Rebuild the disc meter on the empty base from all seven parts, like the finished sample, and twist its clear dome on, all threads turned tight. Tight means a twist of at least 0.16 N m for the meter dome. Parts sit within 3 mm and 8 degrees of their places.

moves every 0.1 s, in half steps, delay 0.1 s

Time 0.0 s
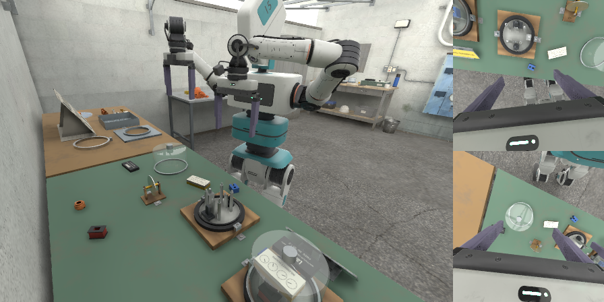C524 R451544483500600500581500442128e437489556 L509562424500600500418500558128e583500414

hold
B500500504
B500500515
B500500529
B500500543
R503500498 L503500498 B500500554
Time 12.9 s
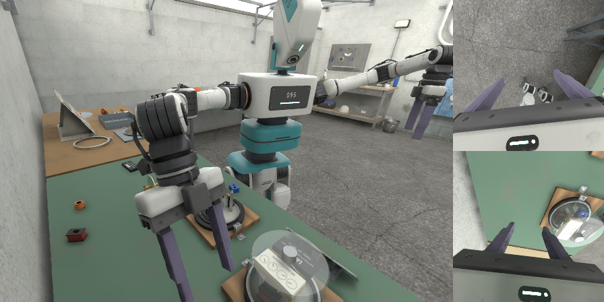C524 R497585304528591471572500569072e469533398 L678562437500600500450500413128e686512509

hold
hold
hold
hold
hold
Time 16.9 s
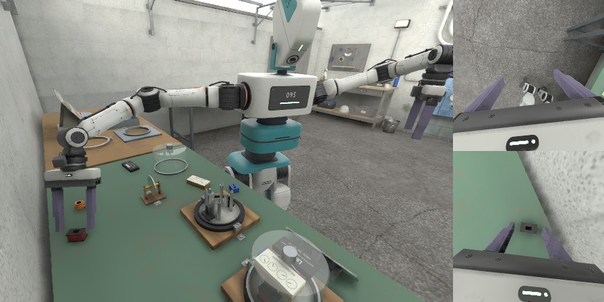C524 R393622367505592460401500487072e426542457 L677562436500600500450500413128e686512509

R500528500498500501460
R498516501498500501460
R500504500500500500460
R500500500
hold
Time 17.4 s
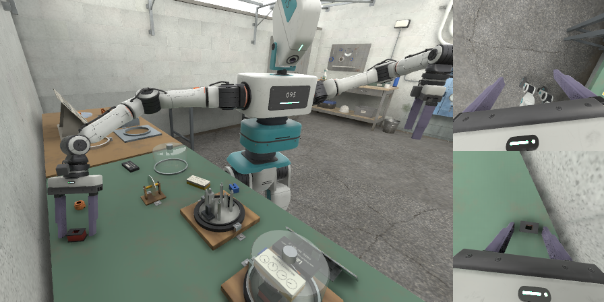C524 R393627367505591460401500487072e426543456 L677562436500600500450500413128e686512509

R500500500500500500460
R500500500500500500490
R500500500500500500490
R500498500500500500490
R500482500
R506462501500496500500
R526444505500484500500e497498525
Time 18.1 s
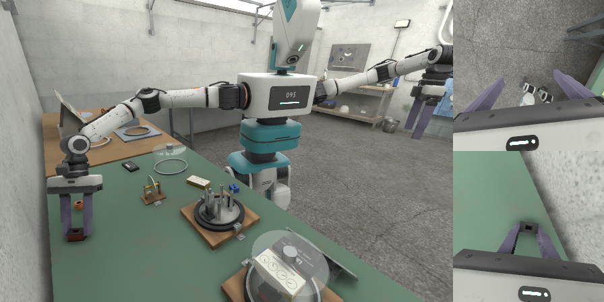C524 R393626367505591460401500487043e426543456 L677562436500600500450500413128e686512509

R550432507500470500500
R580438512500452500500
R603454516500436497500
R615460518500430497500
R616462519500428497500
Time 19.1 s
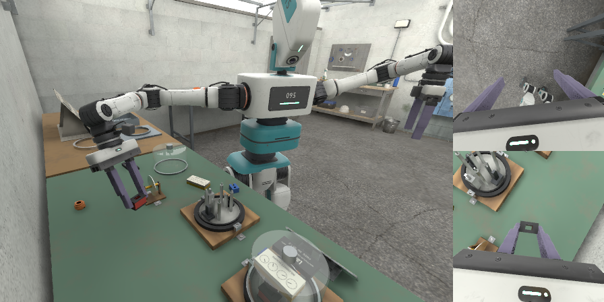C524 R441600375536592484461499408043e425541461 L677562436500600500450500413128e686512509

R611468523502428499500
R613476522502428499500
R611484523502428499500
R601494523502432499500
R587502519502440499500
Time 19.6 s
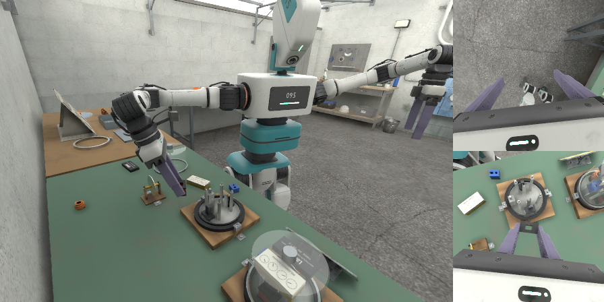C524 R472593382538592512529500404043e428539446 L677562436500600500450500413128e686512509

R565506513500456497500
R542506508499472498500
R519502505
R506500501500498500500
hold
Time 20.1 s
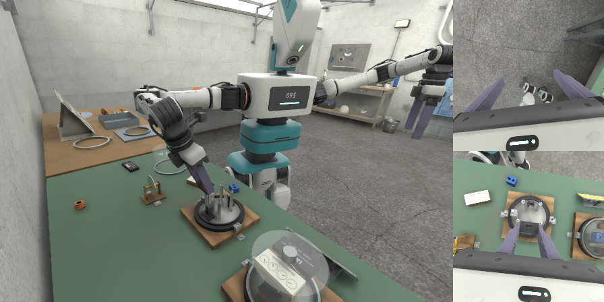C524 R488594385532591525562500421043e433539435 L677562436500600500450500413128e686512509

hold
R500512500500498500500
R502528499
R502538499
R502542499
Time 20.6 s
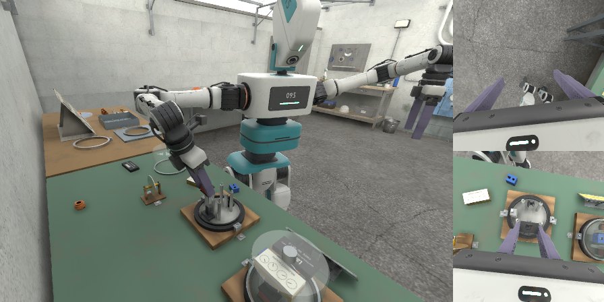C524 R488597385532591526563500422043e433539435 L677562436500600500450500413128e686512509

R500538500
R500530500
R500516500
R500504500
hold
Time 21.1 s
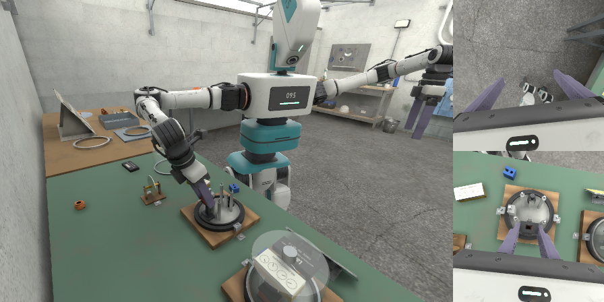C524 R488606385532591526563500422043e433540435 L677562436500600500450500413128e686512509

hold
R501500502
R501504502
R501506502
R501508502
R500510500
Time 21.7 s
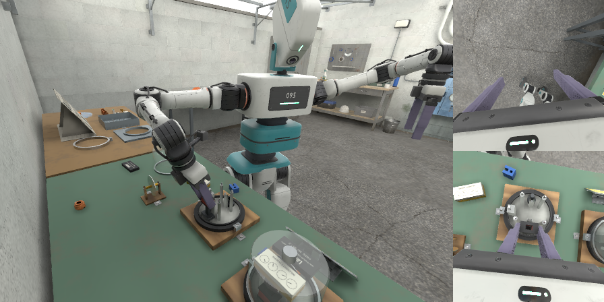C524 R489607385532591525563500422043e433540435 L677562436500600500450500413128e686512509

R500510500
R500510500
R500510500
R500510500
R500510500
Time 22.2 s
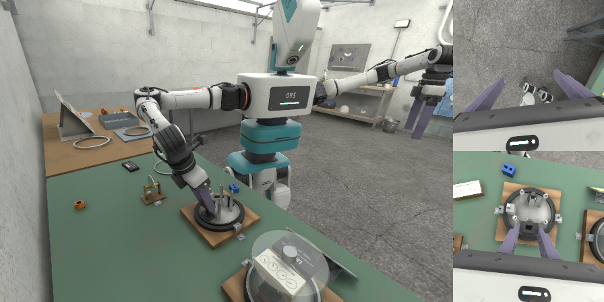C524 R489610385532591526563500422043e433540434 L677562436500600500450500413128e686512509

R500512500
R500512500
R498510501
R500508500
R500510500
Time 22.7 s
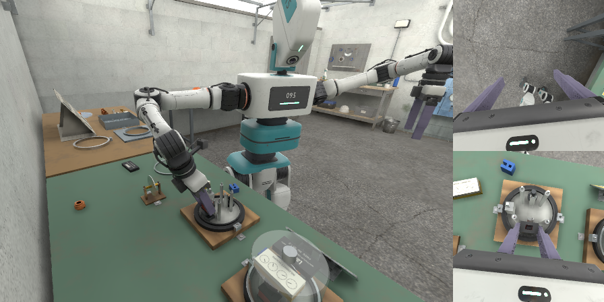C524 R489614385532591525563500422043e433540434 L677562436500600500450500413128e686512509

R500510500
R500510500
R500510500
R500508500
hold
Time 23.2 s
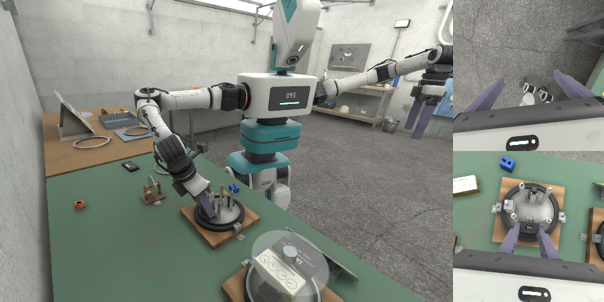C524 R489617385532591526563500422043e433540434 L677562436500600500450500413128e686512509

hold
hold
R500500500500500500511
hold
hold
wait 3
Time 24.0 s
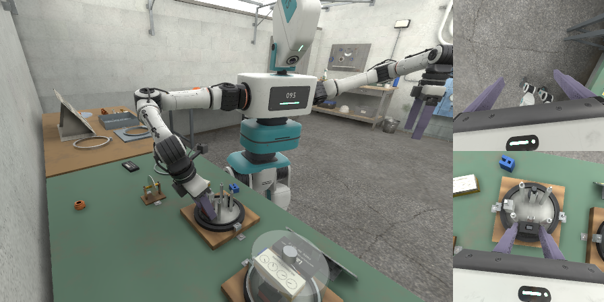C524 R489617385532591525563500422054e433540434 L677562436500600500450500413128e686512509

R500490500
R500474500
R500450500
R500428500
R496416501500498500504
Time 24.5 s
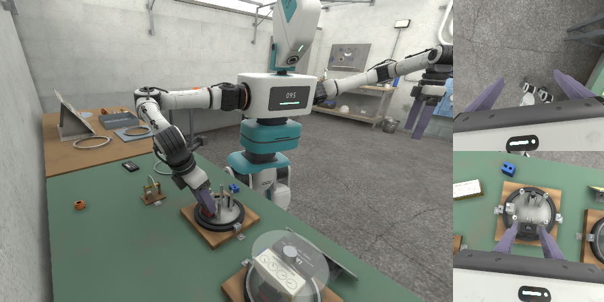C524 R489609385532591525563500422054e433540434 L677562436500600500450500413128e686512509

R487414503
R461430505498498501500
R423462508495494506500
R397490514495492509500
R387508514493492508500
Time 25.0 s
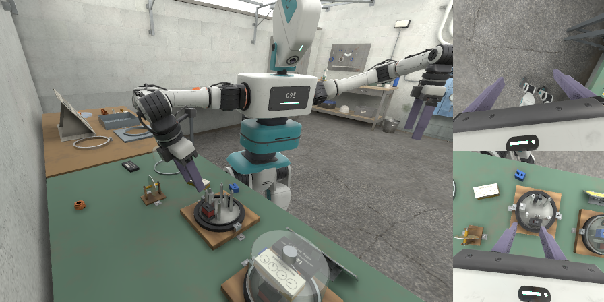C524 R476592387528593523565499424058e431538439 L677562436500600500450500413128e686512509

R385522515492492509500e481502550
R385528515492492509500e487504548
R387530514492492509500e489502544
R388532515492492509500
R389532512492492509500
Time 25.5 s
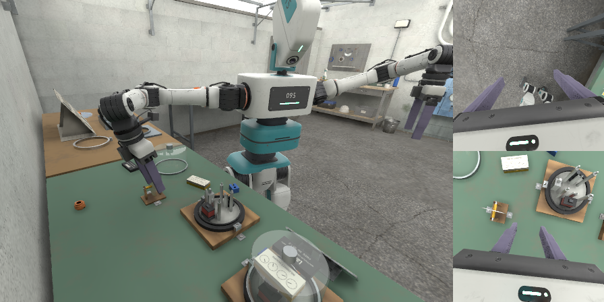C524 R445598391520596518571498429058e427539453 L677562436500600500450500413128e686512509

R389530512492494509500
R389530512490494510500
R389530512490492510500
R389530512492492509500e499506511
R389530512492492509500
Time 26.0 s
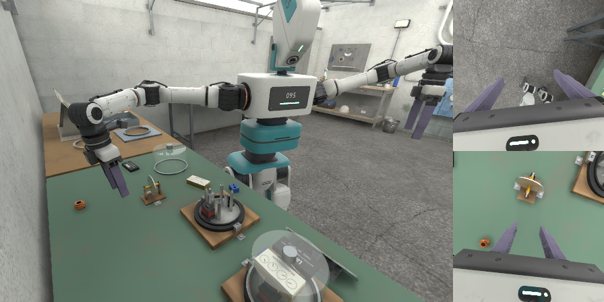C524 R413607395511599511576498435058e426537460 L677562436500600500450500413128e686512509

R389532512490492510500
R389530512490492510500
R395528510492492509500
R405526508492492509500
R421522505493494508500
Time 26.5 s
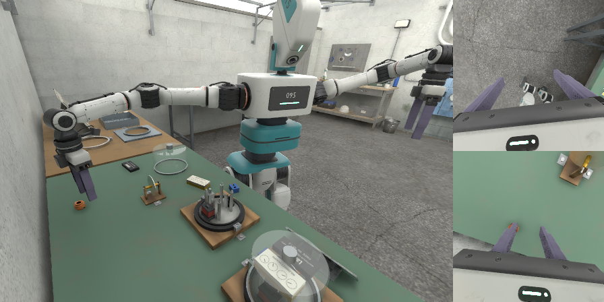C524 R386614398505600504580499440058e426539457 L677562436500600500450500413128e686512509

R445514504495496506500
R470508500
R488504497
hold
hold
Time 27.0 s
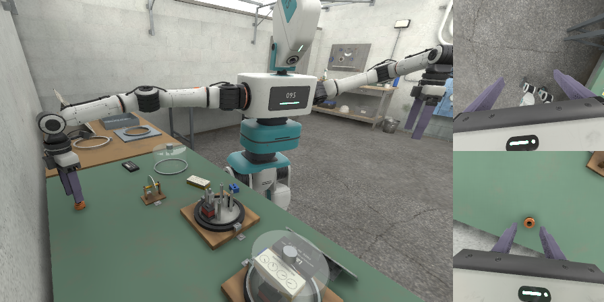C524 R372618400501600500582500443058e427541450 L677562436500600500450500413128e686512509

hold
R503512500
R504526502
R501536502
R500538500
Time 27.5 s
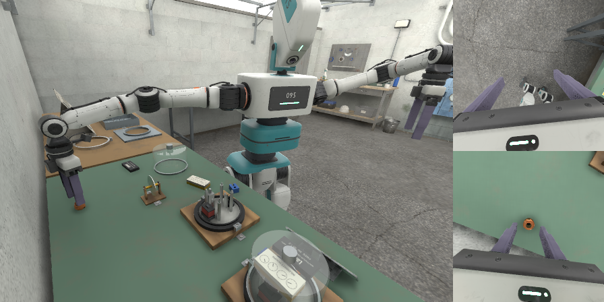C524 R373621400500600500582500443058e427541450 L677562436500600500450500413128e686512509

R502534499
R502528499498500501460
R498516501500500500460
R498504501500500500460
hold
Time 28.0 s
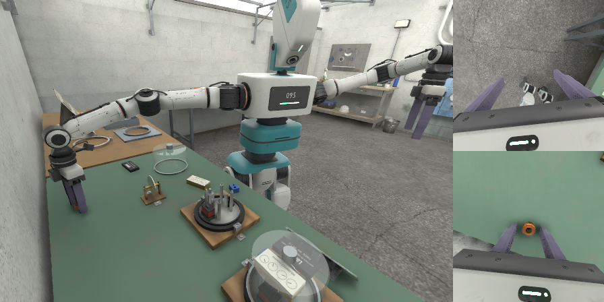C524 R373629400500600500582500442058e428543448 L677562436500600500450500413128e686512509

R500500500500500500460
R500500500500500500490
R500498500500500500490
R503484500500500500490
R507464502500498500500
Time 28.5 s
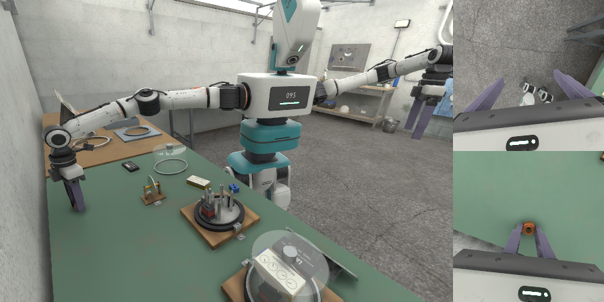C524 R373628400500600500582500443032e428543448 L677562436500600500450500413128e686512509

R524442502502486499500
R543428500500474500500
R568430500500458500500e490488576
R592438502499444498500e494490570
R604446501500438497500
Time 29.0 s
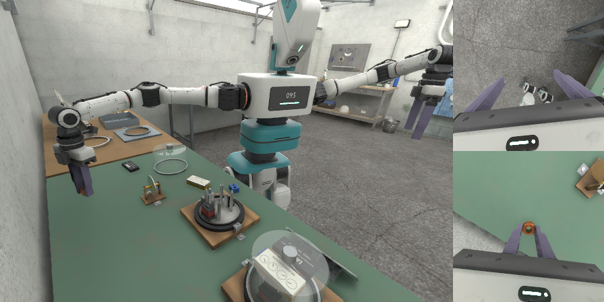C524 R385612400499600500594501465032e425539462 L677562436500600500450500413128e686512509

R608450503500436497500
R610454502500434497500
R611460500502434496500
R614468501502432496500e501502514
R617474501502430496500e500504507
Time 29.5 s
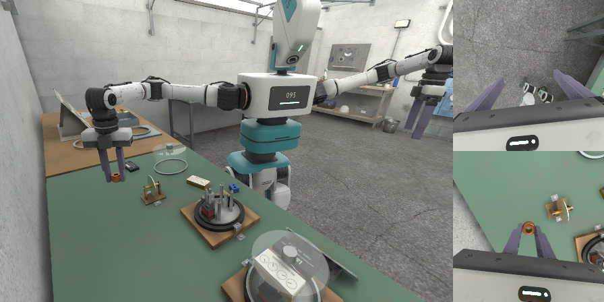C524 R414598400499600500597501526032e425535475 L677562436500600500450500413128e686512509

R618480500500430497500e500504493
R620486501502428499500e499506486
R621488500502428496500e499502473
R621490500502428496500e497506467
R621492500502428496500e499508450
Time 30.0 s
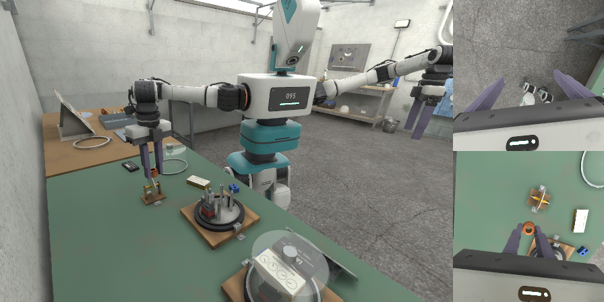C524 R446593401499600500559501581032e425536473 L677562436500600500450500413128e686513509

R620492501502428499500
R620494501502430499500
R620496501500430497500
R620498501502428496500
R617498501502430499500
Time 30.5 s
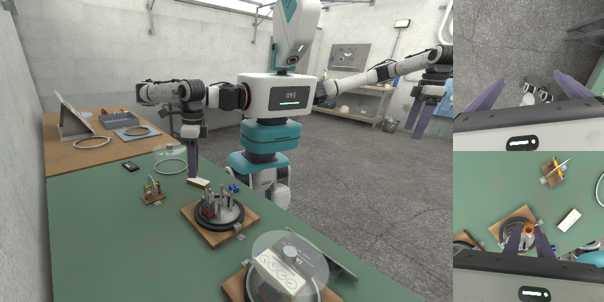C524 R479591401499600499494501600032e426537456 L677562436500600500450500413128e686512509

R614502501502432499500
R607508501500436497500
R581522501500450497500
R554540501499468498500
R528554501499484498500
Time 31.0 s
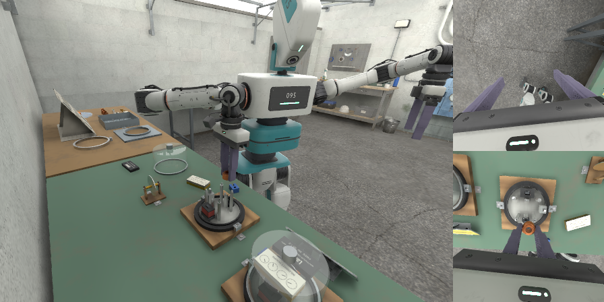C524 R505594401499600500443500582032e436539429 L677562436500600500450500413128e686512509

R510560500500494500500
R502552499
R500538500
R498520501
hold
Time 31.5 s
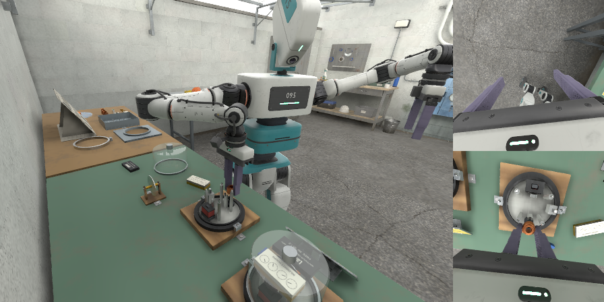C524 R509608401500600500437500578032e438541426 L677562436500600500450500413128e686512509

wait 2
R500500500
R500504500
R499508498
R499510498
R500510500
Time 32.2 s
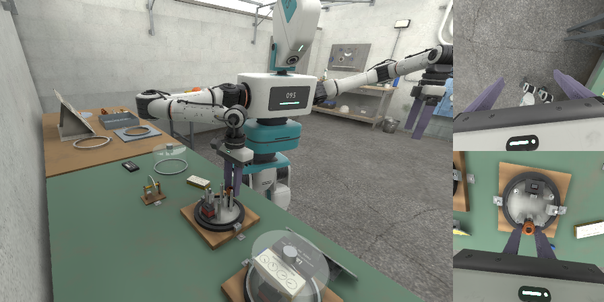C524 R508609401500600500437500578032e438541426 L677562436500600500450500413128e686512509

R500510500
R500510500
R500510500
R500510500
R500512500
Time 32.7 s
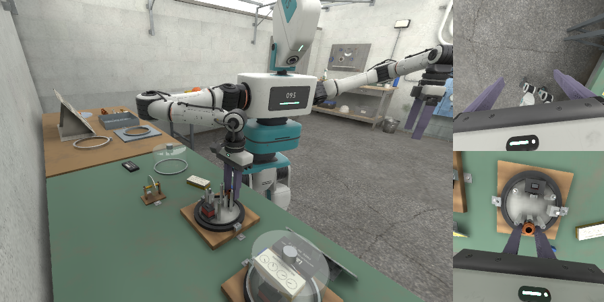C524 R508612401500600500437500578032e438542426 L677562436500600500450500413128e686512509

R500512500
R500510500
R500510500
R500510500
R500510500
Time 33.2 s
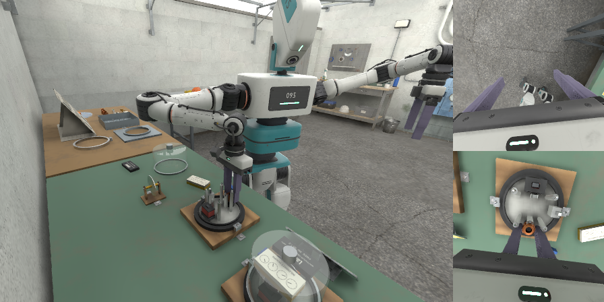C524 R508616401500600500437500578032e438543426 L677562436500600500450500413128e686512509

R500510500
R500510500
hold
hold
R500500500499498498510
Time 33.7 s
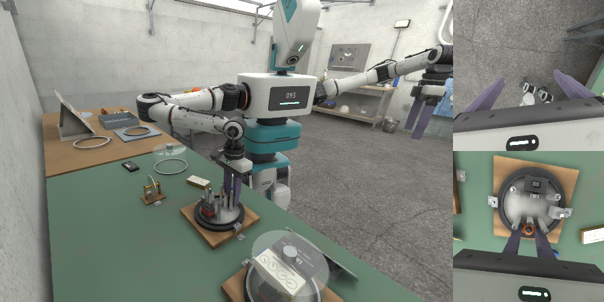C524 R508618401500600500437500578032e438543426 L677562436500600500450500413128e686512509

R500500500500498500508
hold
hold
hold
R500488500
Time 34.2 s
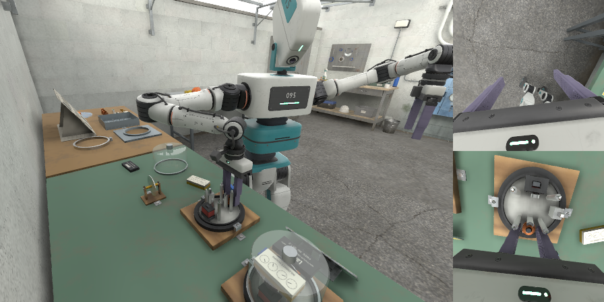C524 R508618401500600500437500577040e438543426 L677562436500600500450500413128e686512509

R500470500
R500446500
R500424500
R500410500
R500406500
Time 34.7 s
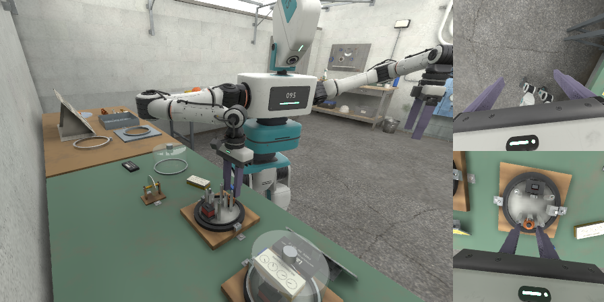C524 R508609401500600500437500577040e438541426 L677562436500600500450500413128e686512509

R500408500e507480490 Le500500500
R500410500502502499500
R500424500
R501446502
R500470500
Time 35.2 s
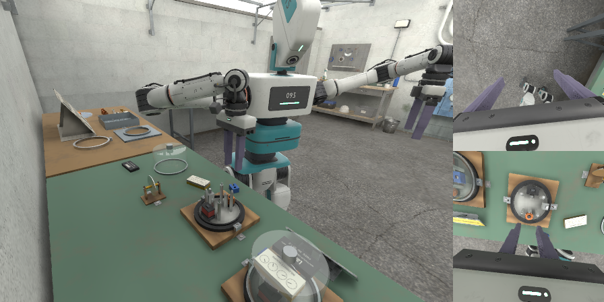C524 R508582401501600500437501578040e439537424 L677562436500600500450500413128e686512509

R500490500
hold
hold
B500500499
B499500494
B498500484
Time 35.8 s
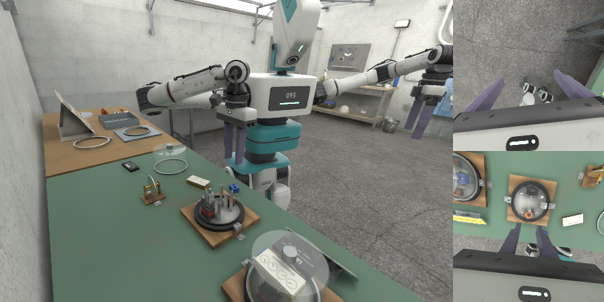C524 R508578401500600500437500578040e440536422 L677562436500600500450500413128e686512508

B497500473
R497500500 B497500463
L499500498 B496500454
B495500446
R498500501 L499500498 B493501438
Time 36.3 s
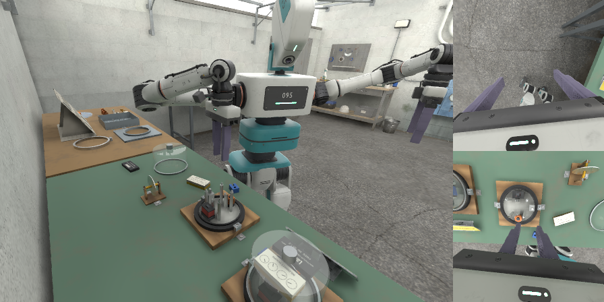C524 R496578409500600500447500585040e431536437 L668562424500600500440500420128e685512495

B493501432
B493500428
L499500498 B493500425
B492501423
B492501423
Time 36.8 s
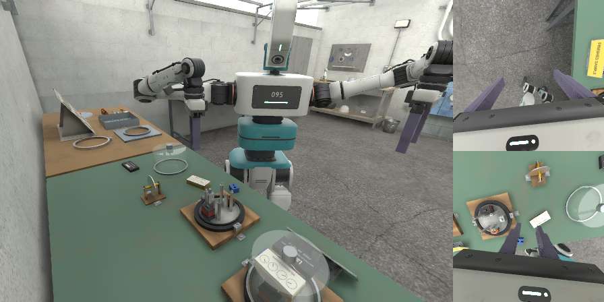C524 R472578431500600500471500596040e417536476 L641562399500600500421500438128e676512464

B492500424
B493500427
B493501431
B494501436
B494500443
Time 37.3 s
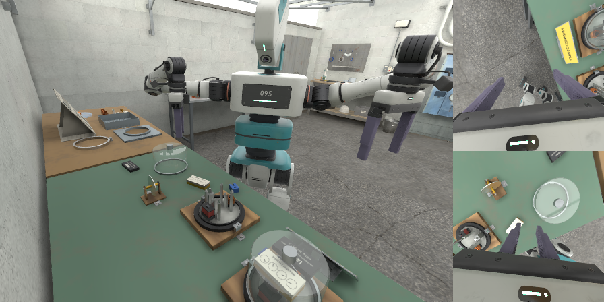C524 R454578458501600500497500600040e413536520 L610562384500600500408500461128e659512434

L501500502 B495500451
R500500500 B496500460
B497500470
L502500499 B498500481
R500500497 L502500499 B499500491
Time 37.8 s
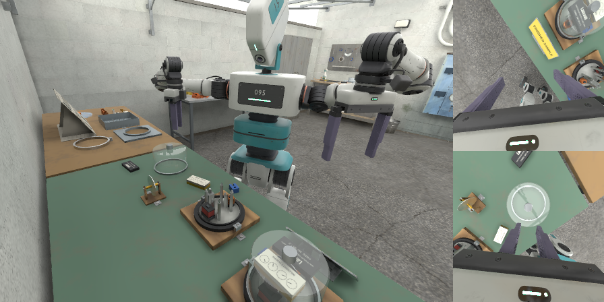C524 R447578482500600500517500599040e418536547 L584562378500600500402500480128e644512419

L503500500
hold
hold
hold
R513508490500488500506
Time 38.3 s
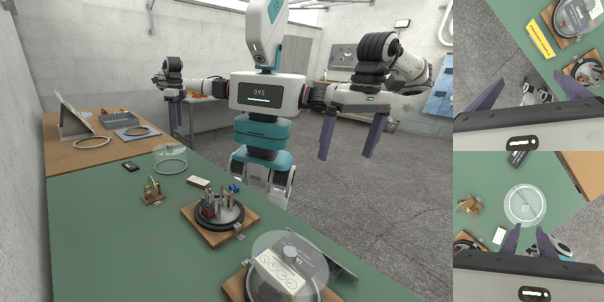C524 R446578484500600500519500598040e418536549 L582562378500600500402500482128e643512418

R529516478500474500500
R548526463500456500500
R562536452500442500500
R575544443500432500500
R581548438500426500500
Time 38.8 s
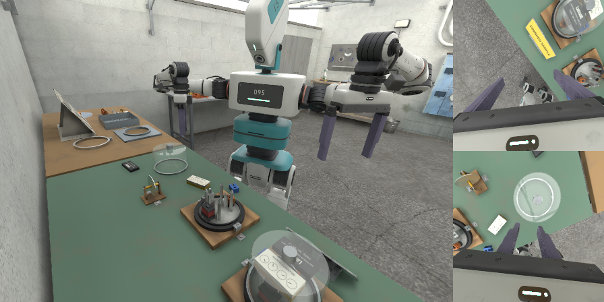C524 R456584476500600500487500599046e416537537 L582562378500600500402500482128e643512418

R582548437499422498500e512514387
R582546437497422500500
R580546436497424500500
R581548435499424498500
R581548435499424498500
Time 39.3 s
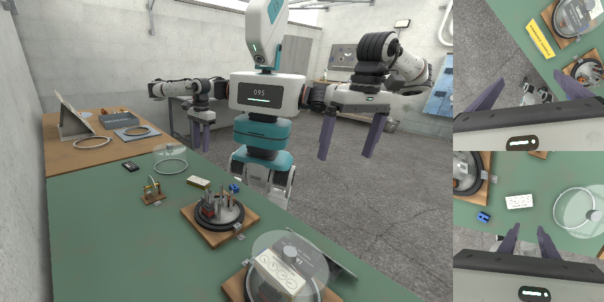C524 R479597459500600500424500565046e421542505 L582562378500600500402500482128e643512418

R582548437497424500500
R582548437497422500500
R580546436499424498500
R572542440498430501500e564512433
R565538447497438500500e557504446
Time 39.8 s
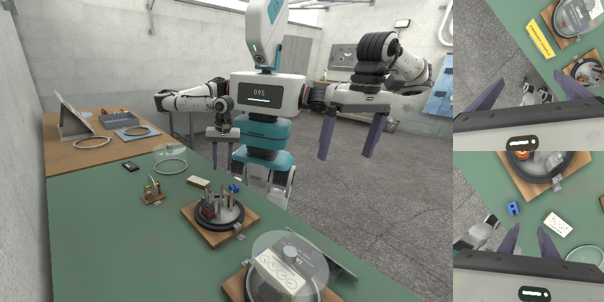C524 R499609443500600501400500503046e437550479 L582562378500600500402500482128e643512418

R548528461497454500500e543508464
R528518474499472498500e525506481
R512508486499486498500e512506493
Re500500500
hold
